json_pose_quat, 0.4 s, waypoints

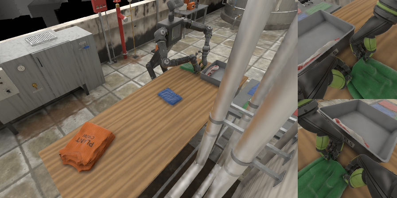R 424 -33 22, -39 21 -89, 90 29 -33, 0, tips 17 43 122, 21 59 125, 4 57 125, -13 54 121, -27 55 110. L 427 55 25, -42 -17 -89, -86 39 33, 0, tips 17 -42 122, 22 -58 126, 4 -56 124, -13 -53 122, -27 -55 110. Base. Camera 1132 -1570 1113, -50 53 -68, 74 67 -4
{"right": {"position": [0.424, -0.033, 0.022], "rotation": [0.227, -0.595, -0.770, 0.038], "gripper": 0.000, "thumb": [0.017, 0.043, 0.122], "index": [0.021, 0.059, 0.125], "middle": [0.004, 0.057, 0.125], "ring": [-0.013, 0.054, 0.121], "little": [-0.027, 0.055, 0.110]}, "left": {"position": [0.427, 0.055, 0.025], "rotation": [0.227, 0.548, -0.803, -0.048], "gripper": 0.000, "thumb": [0.017, -0.042, 0.122], "index": [0.022, -0.058, 0.126], "middle": [0.004, -0.056, 0.124], "ring": [-0.013, -0.053, 0.122], "little": [-0.027, -0.055, 0.110]}, "base": [0.000, 0.000, 0.000]}

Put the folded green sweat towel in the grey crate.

{"right": {"position": [0.419, -0.033, 0.044], "thumb": [0.017, 0.051, 0.119], "index": [0.020, 0.050, 0.122], "middle": [0.005, 0.053, 0.124], "ring": [-0.013, 0.053, 0.121], "little": [-0.027, 0.054, 0.110]}, "left": {"position": [0.420, 0.056, 0.047], "thumb": [0.019, -0.065, 0.111], "index": [0.020, -0.040, 0.119], "middle": [0.005, -0.049, 0.121], "ring": [-0.013, -0.051, 0.122], "little": [-0.027, -0.054, 0.110]}}
